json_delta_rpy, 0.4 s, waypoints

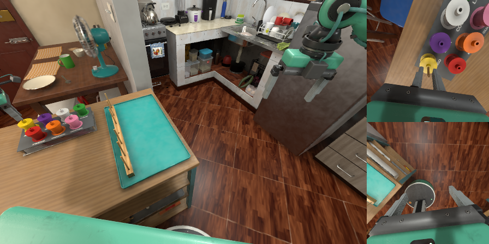R 521 -247 325, 0 0 -100, 0 -100 0, 110. L 502 813 124, -1 0 -100, -60 -80 1, 24. Base. Camera 134 12 579, 68 9 -72, 13 -99 0

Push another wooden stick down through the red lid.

{"right": {"position": {"x": 0.1, "y": 0.1, "z": 0.0}, "rotation": {"roll": 0.0, "pitch": 0.1, "yaw": 0.0}}, "left": {"position": {"x": -4.4, "y": -17.0, "z": 61.6}}}
